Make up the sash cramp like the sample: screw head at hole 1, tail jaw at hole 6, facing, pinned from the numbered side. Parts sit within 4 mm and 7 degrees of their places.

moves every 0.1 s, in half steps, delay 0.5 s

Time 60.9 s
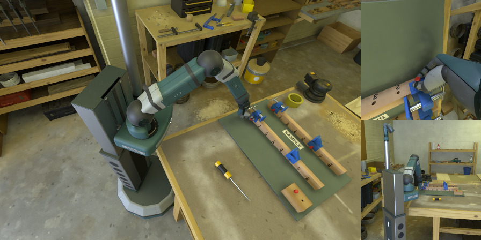C555 R624718411583552479468576557004t516533624i516560626m506545565e536603388

Rt500499500i500499500
Rt500498500i500502500
Rt500496500i500504500
Rt500494500i500507499m500500502
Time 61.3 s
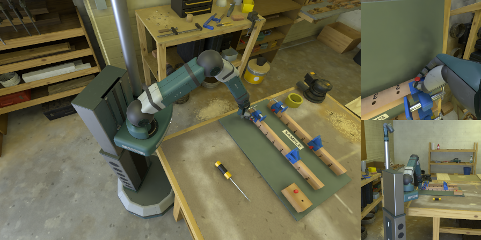C555 R624718411583552479467576557004t516533624i516560626m506545565e536603388

Rt499493500
Rt498494500i499503500m500498505
hold
R493498497m500499504
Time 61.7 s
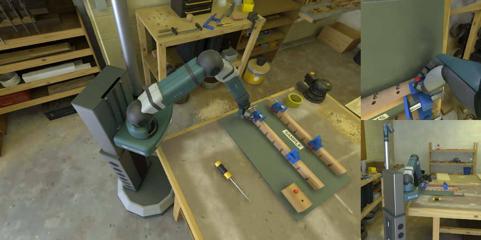C555 R625718411583552479468576557007t516531624i516562626m506545565e536603388

R480496489i500499500
R474486480502506500500t499501500m500500502
R477474471506514501500t500503500m500500502
R489464459514530500500m500501502
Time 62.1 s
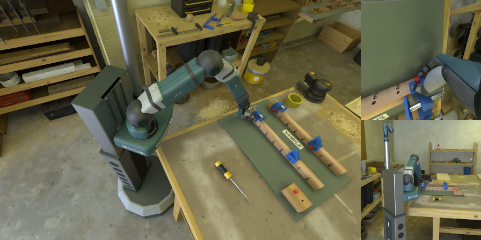C555 R624718411583552479468576557015t516525624i515568625m506543569e535603388

R502462443524548500500
R515464431530560499500
R520470428534562498500
R522476429536564498500
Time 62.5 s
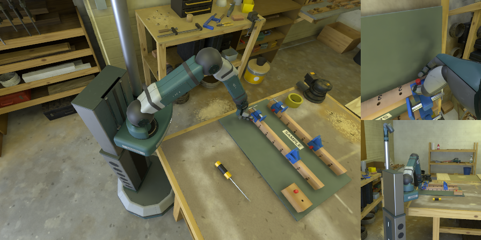C555 R620715407582552476470575560015t515525624i515567626m506542573e533598386

R523480433536562498500
R523482435538562496500
R524484437538562496500
R524484437540560495500
